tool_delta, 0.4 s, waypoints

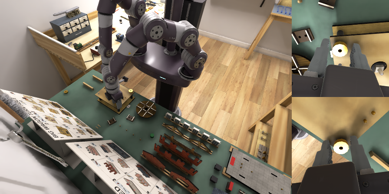R -217 666 690, 0 100 0, -96 0 -28, 35. L -161 665 499, 0 100 1, -64 0 77, 40. Base. Camera 1508, 1 77 64, 100 -1 0

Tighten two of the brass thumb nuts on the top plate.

R507493500 L493507500500500500495 B500500500
